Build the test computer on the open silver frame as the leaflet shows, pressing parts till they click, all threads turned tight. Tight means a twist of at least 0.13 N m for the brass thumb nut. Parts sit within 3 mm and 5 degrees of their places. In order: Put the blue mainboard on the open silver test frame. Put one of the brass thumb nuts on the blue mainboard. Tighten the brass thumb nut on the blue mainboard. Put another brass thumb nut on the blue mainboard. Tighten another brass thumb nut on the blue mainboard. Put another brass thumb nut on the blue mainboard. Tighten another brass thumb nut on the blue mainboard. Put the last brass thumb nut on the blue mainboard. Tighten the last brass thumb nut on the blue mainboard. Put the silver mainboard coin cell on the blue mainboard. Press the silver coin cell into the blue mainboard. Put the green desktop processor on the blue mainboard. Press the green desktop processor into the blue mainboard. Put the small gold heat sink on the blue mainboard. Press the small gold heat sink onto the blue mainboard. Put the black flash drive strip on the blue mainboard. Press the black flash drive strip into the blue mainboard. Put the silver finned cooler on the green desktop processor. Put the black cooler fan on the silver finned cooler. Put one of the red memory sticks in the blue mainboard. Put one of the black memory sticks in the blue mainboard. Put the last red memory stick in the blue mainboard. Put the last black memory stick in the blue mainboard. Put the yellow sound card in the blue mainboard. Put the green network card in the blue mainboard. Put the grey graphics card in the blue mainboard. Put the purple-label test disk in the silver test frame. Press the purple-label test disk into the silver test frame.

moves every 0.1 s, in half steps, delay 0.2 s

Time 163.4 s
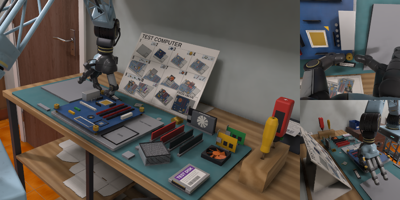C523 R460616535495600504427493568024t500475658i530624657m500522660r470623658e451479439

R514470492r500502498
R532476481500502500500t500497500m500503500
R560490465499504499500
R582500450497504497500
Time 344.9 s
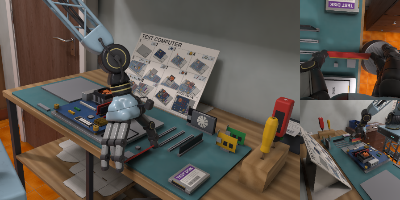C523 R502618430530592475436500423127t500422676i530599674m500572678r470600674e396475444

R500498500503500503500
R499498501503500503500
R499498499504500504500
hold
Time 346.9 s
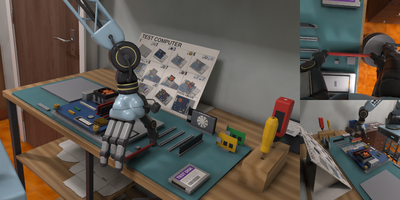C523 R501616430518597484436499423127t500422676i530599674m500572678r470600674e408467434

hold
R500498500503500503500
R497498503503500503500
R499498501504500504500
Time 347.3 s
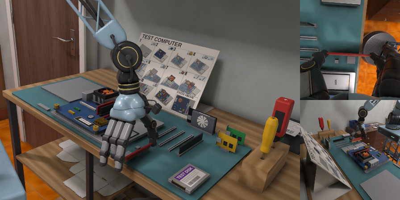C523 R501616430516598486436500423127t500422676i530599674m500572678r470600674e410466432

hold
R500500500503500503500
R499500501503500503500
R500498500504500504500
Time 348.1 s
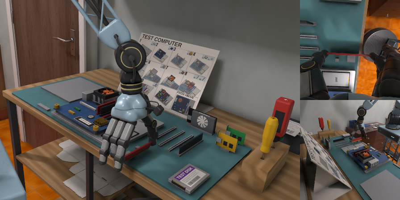C523 R501616431511599491436500423127t500422676i530599674m500572678r470600674e414463428

hold
R500500500501502501500
hold
hold
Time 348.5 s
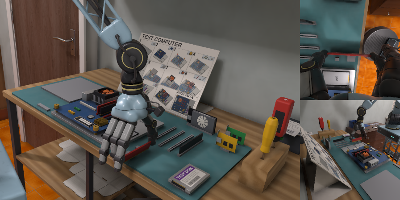C523 R500616431510599492436500423127t500422676i530599674m500572678r470600674e416463427

R499498501501500501500
R499498501503500503500
R500500500503500503500
R500500500501500504500
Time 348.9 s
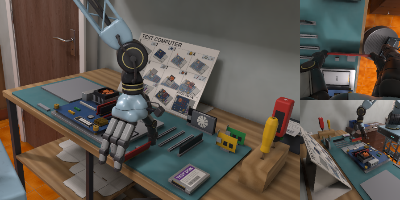C523 R500616431509599493436500423127t500422676i530599674m500572678r470600674e416462426

R499500501501500504500
R500500500503500503500
R500500500504500504500
R499498501504500504500
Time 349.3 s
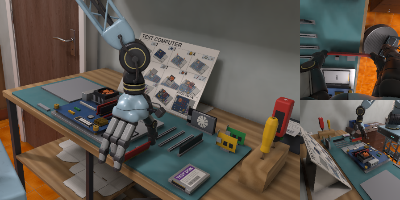C523 R500616431506600494436499423127t500422676i530599674m500572678r470600674e418462426

R499498501503500503500
R497500500503500503500
R500500500503500503500
R500500500503500503500
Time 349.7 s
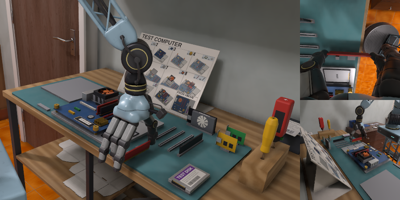C523 R500616431504600496436500423127t500422676i530599674m500572678r470600674e420461424

R500500500503500503500
R500500500504500504500
hold
R497498500503500503500
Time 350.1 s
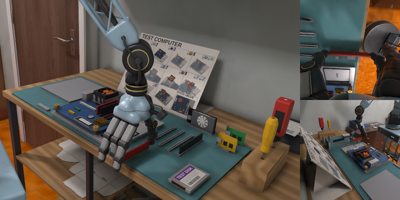C523 R500616432502600498436500423127t500422676i530599674m500572678r470600674e422461423

R497498500503500503500
R500498500503500503500
R500494500503500503500
R500488500
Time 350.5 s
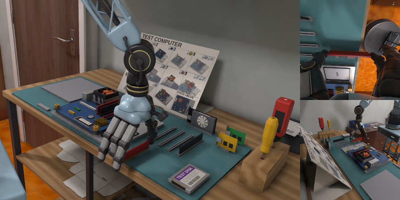C523 R499616432499600500436500423127t500422676i530599674m500572678r470600674e423460422

R501480499500500500500
R501476499499500499500
R501478499
R501484499499500499500
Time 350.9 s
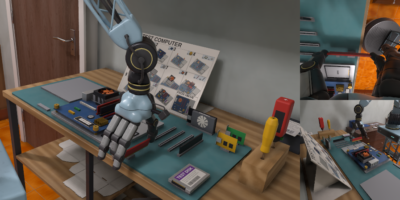C523 R500613432498600502436500423127t500422676i530599674m500572678r470600674e423459419

R501492499
hold
R500500500
hold
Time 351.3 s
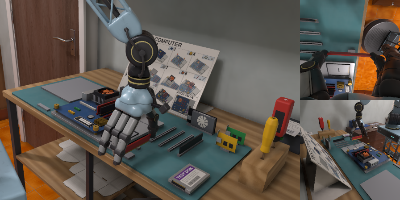C523 R500610431500600501436500423127t500422676i530599674m500572678r470600674e421458417

Rt500508501i500502499m500486502r500502499
Rt500518502i500505498m500470501r500504498
Rt500530502i500503499m500452498r500503499
Rt500534502i500498501m500447496r500498501
Ri500494503r500495503
Ri500494503
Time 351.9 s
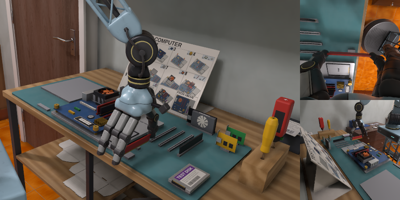C523 R500610431500600501436500423124t500423676i530603672m500570678r470603672e421458417

Rt500534501i500495502r500495502
Rr500497501
hold
R500498500i500499501r500499500
R500486500
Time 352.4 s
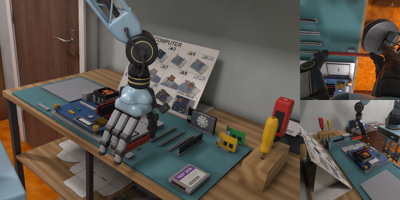C523 R500610431500600501436500423124t500423676i530595676m500570678r470596676e421458417

R499476501499498499500
R497474506499492499500
R495478513497482500500
R494486522499466499500
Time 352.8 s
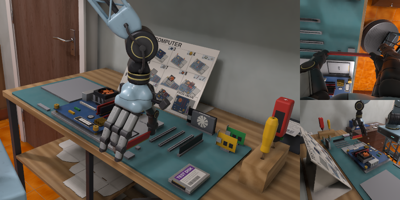C523 R500606432500600500437500422124t500423676i530595676m500570678r470595676e419457415

R491494534497452497500
R486498541499442496500
R485498545499436496500
R485496545500434494500
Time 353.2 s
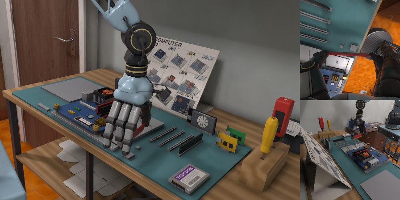C523 R498604437502600499462499408124t500423676i530595676m500570678r470595676e417455412

R486498546500432494500
R485498548500432494500
R485496545503434494500
R483496543503434494500
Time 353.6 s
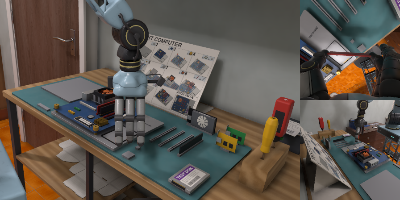C523 R495604447506600500512499401124t500423676i530595676m500570678r470595676e417454409

R486498543503432494500
R486498546504432496500
R486498543506434497500
R486496543506434497500
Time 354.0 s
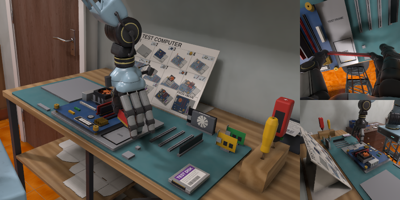C523 R492603457509599505559499419124t500423676i530595676m500570678r470595676e419453406

R486496546506432497500
R486498546506432497500
R486498543506434500500
R486498543506434500500
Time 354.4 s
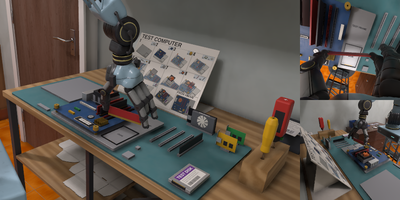C523 R489603468506599512591499459124t500423676i530595676m500570678r470595676e423453404

R487498545507432502500
R487498545507432502500
R489498544507434502500
R487498545507434504500e528514523
